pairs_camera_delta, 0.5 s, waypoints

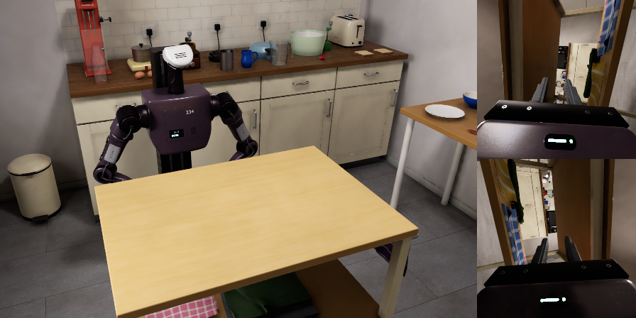R -255 258 1803, 56 3 -83, -14 -98 -13, 32. L -71 223 1868, 11 11 -99, 15 98 12, 33. Base. Camera 1597, 0 -88 -47

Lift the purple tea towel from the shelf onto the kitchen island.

R: position x=+0 y=+0 z=+0 rotation rx=+0.0 ry=+0.0 rz=+0.1 | L: position x=+0 y=+0 z=+0 rotation rx=+0.0 ry=+0.0 rz=+0.1 | base forward=-2 left=+144 turn_left=-0.2
